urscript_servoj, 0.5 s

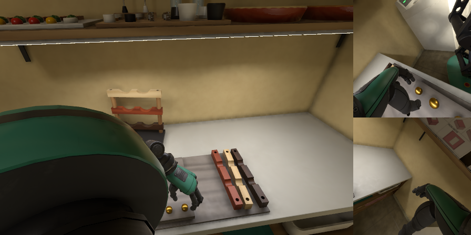R joints 73 28 -42 112 48 -116 54, 464 -92 423, 0 0 -100, 100 0 0, 96, tips 15 -12 123, 21 106 124, 4 106 125, -13 107 122, -28 104 102. L joints -48 44 29 124 83 -63 -61, 254 328 65, 1 -1 -100, -54 84 -1, 49, tips 14 -15 125, 23 -79 125, 6 -79 126, -10 -40 66, -21 -39 60. Torso joints 386. Base. Head 56 33. Camera 58 73 615, 47 69 -55, 82 -57 -1
servoj([1.2734, 0.4826, -0.7329, 1.9594, 0.8344, -2.0198, 0.9358]) # right
rq_move(0) # right
set_thumb([0.015, -0.012, 0.123]) # right
set_index([0.021, 0.106, 0.124]) # right
set_middle([0.004, 0.106, 0.125]) # right
set_ring([-0.013, 0.107, 0.122]) # right
set_little([-0.028, 0.104, 0.102]) # right
servoj([-0.8311, 0.7739, 0.5028, 2.1591, 1.4427, -1.0929, -1.0655]) # left
rq_move(124) # left
set_thumb([0.014, -0.015, 0.125]) # left
set_index([0.023, -0.079, 0.125]) # left
set_middle([0.006, -0.079, 0.126]) # left
set_ring([-0.010, -0.040, 0.066]) # left
set_little([-0.021, -0.039, 0.060]) # left
set_torso([0.386])
set_base([0.000, 0.000, 0.0000])
set_head([0.9690, 0.5698])

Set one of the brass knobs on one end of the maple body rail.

servoj([1.2737, 0.4822, -0.7331, 1.9584, 0.8343, -2.0195, 0.9356]) # right
servoj([-0.8069, 0.7716, 0.4473, 2.1245, 1.4239, -1.0616, -1.0819]) # left
rq_move(162) # left
set_thumb([0.015, -0.025, 0.125]) # left
set_index([0.023, -0.071, 0.125]) # left
set_middle([0.006, -0.070, 0.126]) # left
set_base([0.000, 0.000, 0.0001])
